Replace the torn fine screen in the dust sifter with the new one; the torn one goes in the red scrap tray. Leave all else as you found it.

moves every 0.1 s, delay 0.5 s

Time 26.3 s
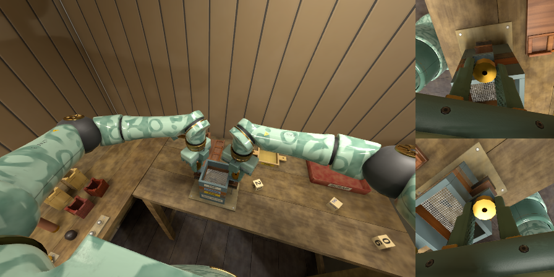C545 R527629330500600500587500450027e584556287 L492630340499600499554501584029e423564321

R499499501501498500500 L500500500500498500500
hold
hold
R500500500500500500500
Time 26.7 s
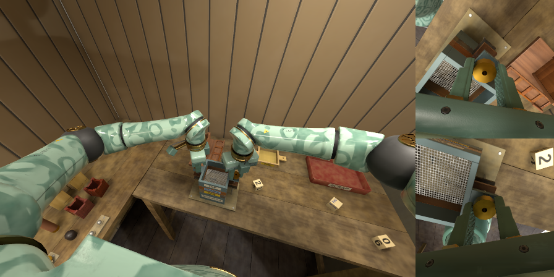C545 R528629330500600500595500530027e583551289 L492630340499600499475501597029e423571319

hold
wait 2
R499499500500526500513 L500500500500525500511
R499499501500551500500 L500500500500550500500
R500499501500559500500 L500500500500559500500
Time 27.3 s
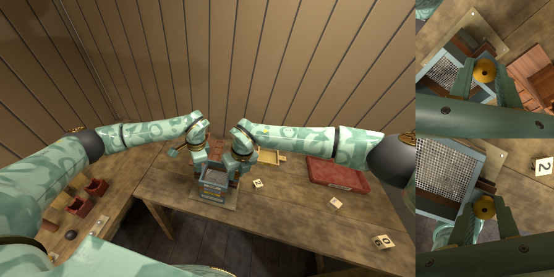C545 R528629330500600500594500535027e583550289 L492630340499600499470501596029e423571318

R500500499500559500500 L500499499500559500500
R500500499500560500500 L500499499499560500500
R499500499500560500500 L500499499499559500500
R500500500500560500500 L500499500500559500500
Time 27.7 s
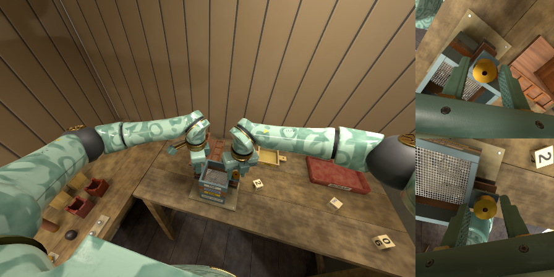C545 R527629330500600500600500510040e583551289 L492630340499600499496501600040e423570319

R500500499500559500500 L500499500500559500500
R500499499500559500500 L500499500500560500500
R500499499500559500500 L500499499500560500500
R500500499500559500500 L500499499500559500500
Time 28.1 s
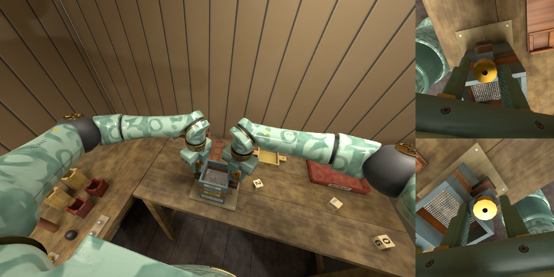C545 R527629330499600500570500428040e583556288 L492630340499600499575501566040e423564321

R500500499500552500483 L500499500500551500483
R500500500500510500500 L500499500500510500500
R500500500500465500500 L500500500500465500500
R500500499500444500500 L500500500500444500500
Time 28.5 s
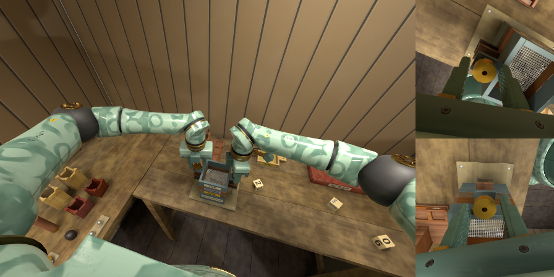C545 R527629330499600500488500401040e584561286 L492630340499600500598501482040e424557323

R500500499500440499500 L500500500500440500500
R500500499500440499494 L500500500500440499500
R500499499500440500500 L500500500500440499500
R500499500501440500500 L500500500500440500500
